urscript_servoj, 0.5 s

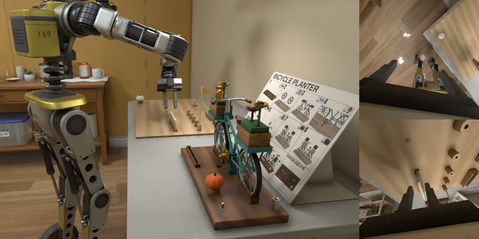R joints 63 47 -87 100 69 -106 1, 358 -292 84, -30 -40 -87, 80 -60 0, 30. L joints 122 53 -96 117 116 -98 65, 355 197 381, 0 0 -100, 0 -100 0, 110. Torso joints 485. Base. Camera -496 -1154 404, 69 65 -30, 69 -72 1
servoj([1.0927, 0.8201, -1.5171, 1.7380, 1.2094, -1.8543, 0.0213]) # right
rq_move(186) # right
servoj([2.1256, 0.9196, -1.6827, 2.0390, 2.0197, -1.7138, 1.1345]) # left
rq_move(0) # left
set_torso([0.485])
set_base([0.000, 0.000, 0.0000])

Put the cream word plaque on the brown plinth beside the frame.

servoj([1.0495, 0.8524, -1.5853, 1.7150, 1.1615, -1.7422, 0.0051]) # right
set_base([0.000, 0.000, -0.0006])
